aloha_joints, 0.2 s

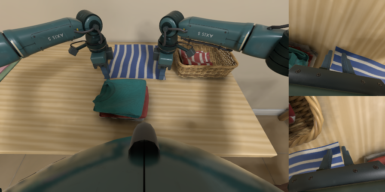R joints 87 21 -93 76 -91 82 -28, 538 -74 27, 2 5 -100, -99 12 -2, 29. L joints 83 32 -88 79 -94 85 -37, 543 159 27, 1 -5 -100, 100 10 0, 28. Torso joints 305. Base. Head 0 52. Camera 104 0 426, 62 0 -79, 0 -100 0
[1.455, 0.554, -1.532, 1.376, -1.637, 1.489, -0.653, 0.25, 1.514, 0.358, -1.628, 1.321, -1.592, 1.427, -0.489, 0.26, 0.305, 0.000, 0.000, 0.000, -0.001, 0.906]

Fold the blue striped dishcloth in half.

[1.443, 0.547, -1.539, 1.365, -1.648, 1.476, -0.642, 0.25, 1.501, 0.357, -1.635, 1.318, -1.602, 1.414, -0.483, 0.26, 0.305, 0.000, 0.000, 0.000, 0.001, 0.906]
